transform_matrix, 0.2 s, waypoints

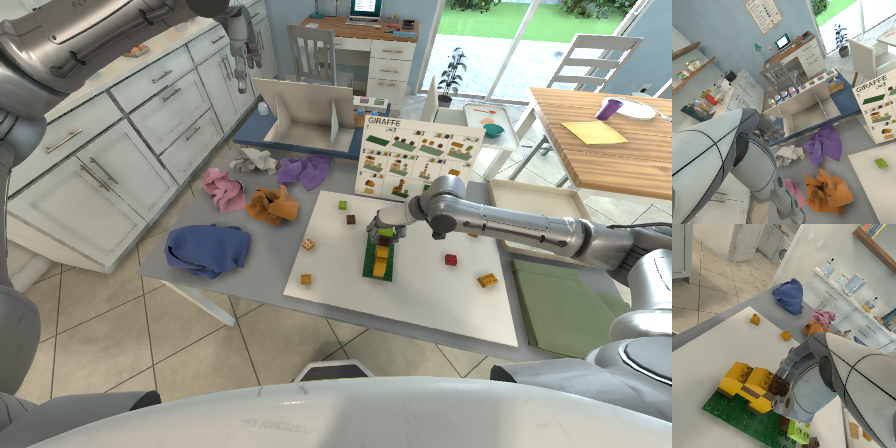R 506 -176 119, 0 1 -100, 27 96 1, 26, tips 15 30 133, 26 72 135, 8 72 134, -11 47 61. L 688 140 515, 0 0 -100, -100 0 0, 104, tips 9 10 133, 25 -112 135, 6 -113 135, -11 -113 131. Base. Camera 129 -6 725, 59 -4 -81, -6 -100 0
right matrix: -0.963 0.268 -0.002 0.506 0.268 0.963 0.007 -0.176 0.004 0.006 -1.000 0.119; gripper: 0.026; thumb: 0.015 0.030 0.133; index: 0.026 0.072 0.135; middle: 0.008 0.072 0.134; ring: -0.011 0.047 0.061
left matrix: 0.001 -1.000 -0.002 0.688 -1.000 -0.001 0.002 0.140 -0.002 0.002 -1.000 0.515; gripper: 0.104; thumb: 0.009 0.010 0.133; index: 0.025 -0.112 0.135; middle: 0.006 -0.113 0.135; ring: -0.011 -0.113 0.131
base: 0.000 0.000 0.000

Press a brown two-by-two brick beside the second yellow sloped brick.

right matrix: -0.966 0.260 -0.003 0.504 0.260 0.966 -0.002 -0.177 0.002 -0.002 -1.000 0.108; gripper: 0.011; thumb: 0.016 0.059 0.124; index: 0.024 0.058 0.131; middle: 0.007 0.059 0.129
left matrix: 0.001 -1.000 -0.001 0.688 -1.000 -0.001 0.002 0.140 -0.002 0.001 -1.000 0.515
base: 0.000 0.000 0.001
